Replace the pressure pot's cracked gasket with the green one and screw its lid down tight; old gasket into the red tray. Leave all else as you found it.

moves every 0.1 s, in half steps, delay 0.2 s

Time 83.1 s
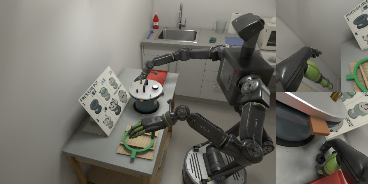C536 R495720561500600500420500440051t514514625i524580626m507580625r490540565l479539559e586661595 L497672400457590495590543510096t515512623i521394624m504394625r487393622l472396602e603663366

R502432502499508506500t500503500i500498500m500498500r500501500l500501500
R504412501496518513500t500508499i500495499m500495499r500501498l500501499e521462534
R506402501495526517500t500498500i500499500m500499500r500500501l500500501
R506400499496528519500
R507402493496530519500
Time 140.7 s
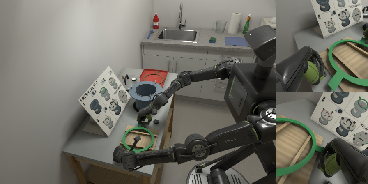C536 R499719465496599486404500529000t518538605i520550606m506543572r490540564l479539557e573674525 L475720410526587543586500448000t517462606i519449607m506457574r490459566l478461559e556662375

Rm500500497r500500497 L508482500t500499499
R502492502m500500497r500501498l500501498 Lt501498499i501503499m500500498r500500498l500500498
Rt500502500m500501498l500500499 Lt501498498m500500497r500500497
Rm500501500r499502500 Lm500500497l500500497
R502498500m500500501l500500501 Lm500500497r500500497
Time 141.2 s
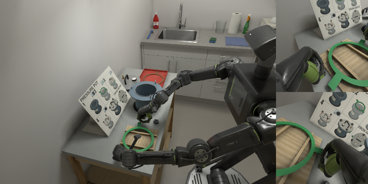C536 R499715465496599486404500529000t517538605i519550607m506544567r490540560l479540554e573673525 L475717409526587543586500448000t517460607i519448608m506457574r490459566l479461559e557665371

Rr500501501l500500501 Lm500500497l500499498
R502504500m500500501 L506500501t500498499r500499498
R502512500m500500501e498498498 L506510501
R502514500 L506514501l501500499
R500510502 L504510501
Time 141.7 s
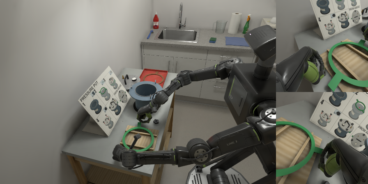C536 R499717465496599486404500529000t517538606i519550607m507544568r490542560l478540554e573673525 L475718410526587543586500448000t518460606i520449608m506457569r490459561l478460556e557665372

R502508502 L506506499
hold
hold
L506496501
hold
Lt500499499
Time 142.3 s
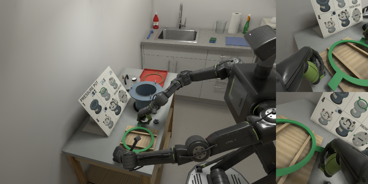C536 R499719465496599486404500529000t517538606i519550607m507544568r490542560l479540554e573673525 L475720409526587543586500448000t517460606i520449608m506457569r491459561l479460555e556664374

Rt501500500i500501500m500500501r500499501l500500501 Lt500501499i500499499
Rt500492503i499511501m500500502r500500502l501499502 Lt500509502i499489501m500500502r499500502l500500502
Rt499484502i497521501m500501504r499500503l500499504 Lt498517501i498479500m500500505
Rt499482501i497523500r499501503l500499504 Lt499518499i497477500m500500505
Rt499487499i497519499m500500504r500500502 Lt499514499i497485499r500500502l500500502
Ri498513499r500500502 Lr500500502
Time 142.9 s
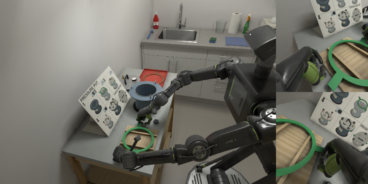C536 R499719465496599486404500529005t517532608i518559608m507544570r490541562l479540556e573673525 L475720410526587543586500448005t517468608i519439608m506457571r490459562l479460556e556663374

Rt500497499i499507499 Li499499500r500500502
Ri500501500r500499501 Ll500501501
Ri501496500r500499501 Lr500501501
hold
Lr500501501l501500501
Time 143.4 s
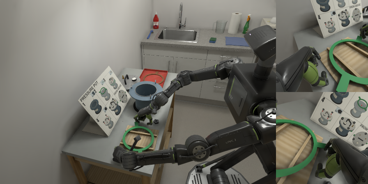C536 R499719465496599486404500529028t517518607i516580607m507544574r490541565l478539559e573673525 L475720410526587543586500448026t516482607i516424608m506457574r490459565l478460558e556663374

hold
R502498500
hold
R504496499 L506494499500498500500
R508490498500504500500 L509486496500494500500
R514482497500510500500 L517480494500490500500
R517476493502512500500 L521478494500488500500
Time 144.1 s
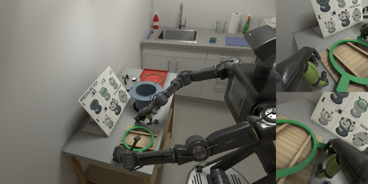C536 R499719465496599486404500530027t517518606i517576607m507544574r490540566l478539559e573673525 L475720409525587543586500449026t516482607i516425608m506457574r490460566l479461560e558667371

R517474493502514500500 L521474494500486500500
R515476495500514500500 L519474494502488500500
R510486498 L512484498502494500500
hold
hold
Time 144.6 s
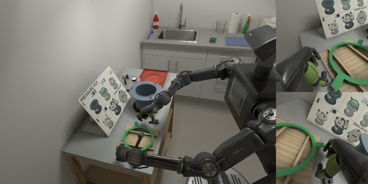C536 R502714463495599487408500540027t517518606i517576607m507544574r490540566l478539559e572673524 L479715407521587545591500459026t516482607i516425608m506457574r490460566l479461560e565676361

hold
hold
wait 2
L504496501
hold
hold
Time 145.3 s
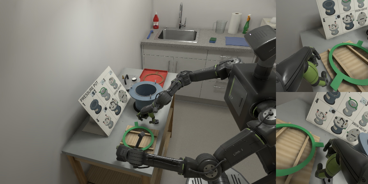C536 R503713463495599487408500540027t517518606i517576607m507544574r490540566l478539559e572672524 L479714408521586546591500459026t516482607i516425608m506457574r490460566l479461560e565677361

R501496504500498500500t500502500i500498501 L493496507500508500500t500498500i500502500
R497494507500496502500i500499500 L482494514500518500500
R496492509500496502500t500505499i500496499m500500499r500500498l501500499 L482492520500522500500t501495499i501505499m500500498r500500498l500500498
R498492509500496500500t500501500i500499500m499500500r500499500l501500500 L485494517498518502500t500499500i500502500m500499500r500499500l500500499
R499492506500496500500t500503499i500495499m500500499r500500499l501500499 L495494513498512502500t500496499i500505499m500500498r500500498l500500498e462414565
R501494504t500499500i500499500m500500501r500500501l500500501 L504494507498506500500t500501500i500501500m500500501r500500501l500500501e478440543
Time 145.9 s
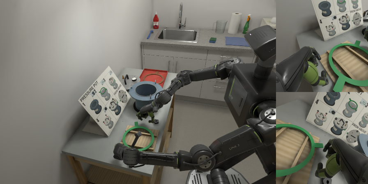C536 R502712465494599487408500538024t516520606i517574607m507544574r490540566l478539559e572672525 L476714410526586544586500450023t516480606i517427607m506457574r490460566l479461559e558668369

Rt500504499i500495499m500500498r500501499l500500499 Lt501497499i501505498m500500499r500500499l500500499e493478516
Rt500500501i500501501m500500501r500500501l500500501 Lt500501501i499498501m500500502r500500501l500500501
Li500497501r500500501
Rt500498501
Rt500498500i500502500 Lt500501500i500498500
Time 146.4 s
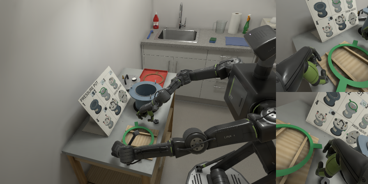C536 R501712465495599487407500537019t516523606i517570607m506544573r490540565l479539559e572671526 L475713412528587541583500444018t517477606i517431607m506456573r490460565l478461559e554656377

R500496500500498500500t500496500i500504500 L505496497500496500500t499504500i499496500e511526484
R496496501502494500500i499503500 L509494494500490500500t500504500e523564452
R494494499504492499500 L524494495500488500500e536578436
R494494499504492499500 L528494498502488500500
R492494502502490500500 L522492500502488502500
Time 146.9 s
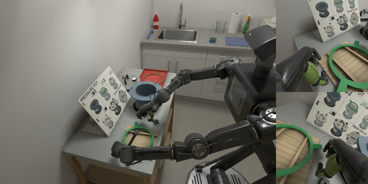C536 R501712466495599488406500535025t516519607i517575608m506544574r490540566l479539560e572671526 L474713411526587542585499448025t516481607i516425608m506456575r490460566l478461559e556663372

R486494503506486499500 L526492497502482502500
R476490505510478500500 L536490495500470500500
R474490503512472500500 L545488491500462500500
R470488502512470498500 L551488490502460500500
R468490502514468497500 L553488489502458500500
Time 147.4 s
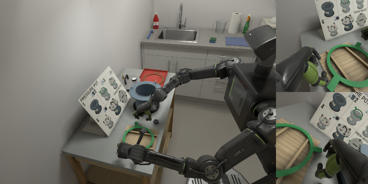C536 R497710466498600493402499522026t516519607i516575608m506544574r490540566l479539560e570668525 L481712410518587546593500464026t517482607i516424608m506456575r490460566l478461559e567678357

R464490505514466499500 L553486491502454500500
R471498506512470500500 L547492492502458500500
R482518504506482501500 L534516495502472500500
R494532501502492500500 L518530500502486500500
R500522502 L506520501500494500500
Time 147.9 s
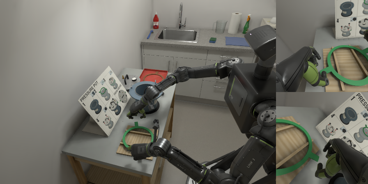C536 R487709467500600506400500491026t516519607i516575608m506544574r490540566l479539560e567663521 L495710406496587550600500506026t517482607i516424608m506456575r490460566l478461559e584689343

L502504502
L502498502
hold
R502502502t500501500i500499500 L502504502t500499500i500501500
R500518502500498500500t500504499i501496499m500500499r500500499l500500499 L498522502t500496499i501504499m500500499r500500499
